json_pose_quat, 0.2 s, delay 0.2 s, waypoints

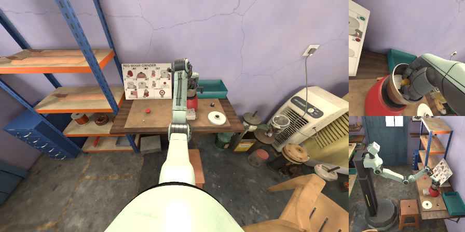R 846 -109 200, 11 -6 -99, 80 -59 13, 16, tips 20 38 148, 31 73 150, 8 74 150, -14 50 69. Base. Head 0 46. Camera 111 0 665, 69 0 -72, 0 -100 0
{"arm": {"position": [0.846, -0.109, 0.200], "rotation": [0.053, 0.891, 0.450, 0.034], "gripper": 0.016, "thumb": [0.020, 0.038, 0.148], "index": [0.031, 0.073, 0.150], "middle": [0.008, 0.074, 0.150], "ring": [-0.014, 0.050, 0.069]}, "base": [0.000, 0.000, 0.000], "head": [-0.001, 0.803]}

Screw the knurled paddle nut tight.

{"arm": {"position": [0.847, -0.108, 0.200], "rotation": [0.064, 0.978, 0.197, 0.013], "gripper": 0.019, "thumb": [0.020, 0.037, 0.148], "index": [0.031, 0.074, 0.150], "middle": [0.008, 0.076, 0.150], "ring": [-0.014, 0.049, 0.069]}, "base": [0.000, 0.000, 0.001], "head": [-0.004, 0.803]}
